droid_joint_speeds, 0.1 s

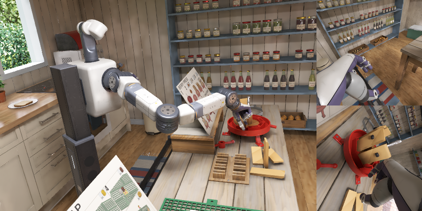R joints -14 70 20 87 75 -52 -40, 495 -631 139, 15 -33 -93, 93 37 1, 31, tips 15 15 124, 15 78 125, 6 44 74, -10 41 66, -22 39 59. L joints 16 83 -23 122 60 -39 65, 520 316 213, 20 -46 -86, -97 -20 -12, 53, tips 15 -13 124, 24 -81 126, 7 -81 125, -10 -40 66, -21 -39 60. Torso joints 701. Base. Camera -622 -1339 744, 59 73 -34, 75 -66 -11

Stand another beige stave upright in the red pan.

[-0.28, -0.34, 0.84, -0.25, 0.54, -0.18, -1.18, 0.62, 0.000, 0.000, 0.000, 0.000, 0.000, 0.000, 0.000, 0.000, 0.000, 0.000, 0.000, 0.000, 0.000, 0.000, 0.000, 0.01, -0.02, -0.01, -0.02, 0.01, -0.01, -0.03, 0.45, 0.000, 0.000, 0.000, 0.000, 0.000, 0.000, 0.000, 0.000, 0.000, 0.000, 0.000, 0.000, 0.000, 0.000, 0.000, 0.000, 0.000, 0.000, 0.00]
